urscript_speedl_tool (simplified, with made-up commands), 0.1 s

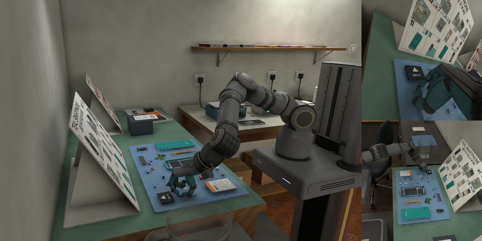R 4 439 664, -9 99 -5, -88 -5 48, 3, tips 15 27 90, 15 49 92, 5 37 56. Base. Camera 452, 0 30 95, 100 -1 0

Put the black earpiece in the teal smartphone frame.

speedl(in_tool([-0.063, 0.059, -0.041, -0.04, -0.02, 0.35]), a=5)
rq_move(255)
set_thumb([0.000, 0.000, 0.000])
set_index([0.000, 0.000, 0.000])
set_middle([0.000, 0.000, 0.000])
set_base([0.000, 0.000, 0.00])
